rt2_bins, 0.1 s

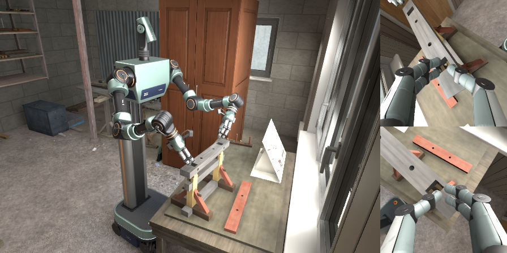R 644 -335 326, 37 38 -85, 71 -70 0, 4, tips 0 -11 145, 12 9 146, -12 10 147. L 629 -9 322, 0 -72 -69, -71 49 -51, 11, tips 0 15 146, 12 -13 147, -12 -14 147. Base. Camera 1177 -1144 915, -51 76 -40, 83 56 3

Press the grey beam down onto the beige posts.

0 128 128 128 128 128 128 248 128 128 128 128 128 128 128 128 128 128 128 128 128 128 128 248 128 129 128 128 127 128 128 128 128 128 128 128
